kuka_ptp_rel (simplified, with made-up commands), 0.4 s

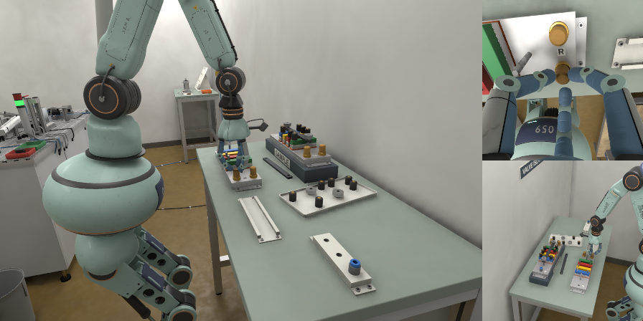R joints 17 13 137 7 22 101, 295 -97 70, 0 0 -100, -58 -82 -1, 20, tips 0 -18 146, 17 7 146, -13 12 146. Torso joints 267. Base. Camera 125 -886 390, 22 91 -35, 97 -25 -4

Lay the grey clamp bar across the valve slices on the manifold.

PTP_REL {A1 0.26, A2 -5.85, A3 -1.15, A4 -1.54, A5 7.01, A6 1.47}
GRIP(25.3)
SET_thumb({thumb_x 0.0, thumb_y -1.1, thumb_z 0.8})
SET_index({index_x 0.9, index_y 3.0, index_z 0.0})
SET_middle({middle_x -3.9, middle_y -0.4, middle_z 0.8})
